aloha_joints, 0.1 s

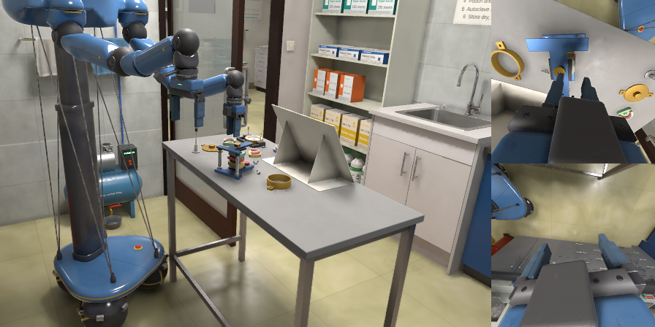R joints 20 75 37 0 -112 -90, 708 -448 342, 0 0 -100, 94 -35 0, 94. L joints -15 47 63 3 -109 -104, 663 46 171, 1 -5 -100, -86 51 -3, 36. Torso joints 736. Base. Camera 1282 -1526 648, -31 89 -34, 94 35 4
[-0.267, 0.822, 1.097, 0.045, -1.898, -1.824, 0.38, 0.355, 1.308, 0.647, 0.001, -1.953, -1.568, 1.00, 0.736, 0.000, 0.000, 0.000]

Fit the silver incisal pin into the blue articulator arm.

[-0.227, 0.662, 1.397, 0.103, -1.984, -1.606, 0.38, 0.355, 1.307, 0.649, 0.001, -1.954, -1.568, 1.00, 0.736, 0.000, 0.000, 0.000]
